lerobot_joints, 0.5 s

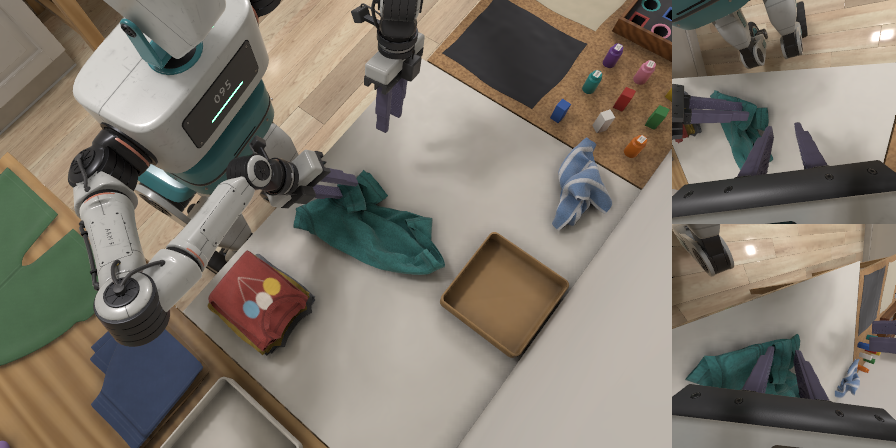R joints 113 32 -111 136 -118 48 -26, 374 21 41, 36 50 -79, 47 63 61, 37. L joints 101 53 -77 114 -71 93 -118, 404 163 132, 6 -25 -97, 5 97 -25, 40. Torso joints 219. Base. Camera 692 -330 1065, -26 25 -93, 85 52 -10
{"right_j1.pos": 112.8, "right_j2.pos": 32.3, "right_j3.pos": -110.9, "right_j4.pos": 135.8, "right_j5.pos": -117.8, "right_j6.pos": 47.7, "right_j7.pos": -25.9, "right_grip.pos": 29, "left_j1.pos": 101.2, "left_j2.pos": 52.7, "left_j3.pos": -76.5, "left_j4.pos": 113.8, "left_j5.pos": -70.9, "left_j6.pos": 92.9, "left_j7.pos": -117.6, "left_grip.pos": 31, "t1.pos": 218.6, "forward.pos": 0.0, "left.pos": 0.0, "turn_left.pos": 0.0}

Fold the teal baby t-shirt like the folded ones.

{"right_j1.pos": 112.1, "right_j2.pos": 32.9, "right_j3.pos": -111.4, "right_j4.pos": 136.3, "right_j5.pos": -118.9, "right_j6.pos": 47.7, "right_j7.pos": -25.9, "right_grip.pos": 10, "left_j1.pos": 101.2, "left_j2.pos": 52.7, "left_j3.pos": -76.5, "left_j4.pos": 113.8, "left_j5.pos": -70.9, "left_j6.pos": 92.9, "left_j7.pos": -117.6, "left_grip.pos": 31, "t1.pos": 218.6, "forward.pos": -0.1, "left.pos": 0.0, "turn_left.pos": 0.0}
